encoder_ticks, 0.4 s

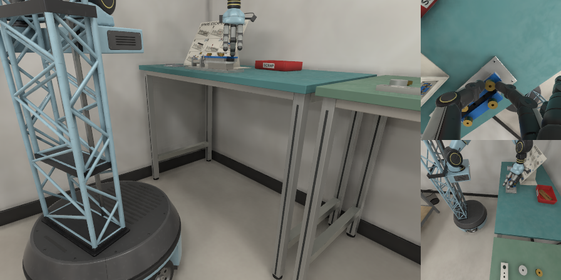R joints -22 48 -67 113 53 58 82, 591 -269 946, 0 -1 -100, -90 -44 0, 20, tips 0 -24 177, 30 126 155, 0 19 180, -30 122 159. Torso joints 481. Base. Camera -510 -825 951, 80 49 -35, 53 -85 1
1798,2589,1285,3335,2656,2702,2984,20,0,-24,177,30,126,155,0,19,180,-30,122,159,481,0,0,2048

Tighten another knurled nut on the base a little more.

1798,2590,1286,3335,2657,2702,2984,4,0,-14,173,30,126,156,0,3,173,-30,127,155,481,0,0,2048
